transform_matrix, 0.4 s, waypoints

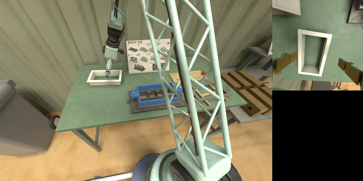R 779 291 117, 3 31 -95, -99 15 1, 176. Base. Head -11 48. Camera 57 195 648, 66 -13 -74, -19 -98 0
matrix: -0.145 -0.989 0.033 0.779 -0.940 0.148 0.308 0.291 -0.309 0.013 -0.951 0.117; gripper: 0.176
base: 0.000 0.000 0.000
head: -0.193 0.837

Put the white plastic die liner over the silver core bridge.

matrix: -0.150 -0.987 0.052 0.810 -0.931 0.159 0.328 0.327 -0.332 0.001 -0.943 0.095
base: 0.000 0.000 0.001
head: -0.206 0.838
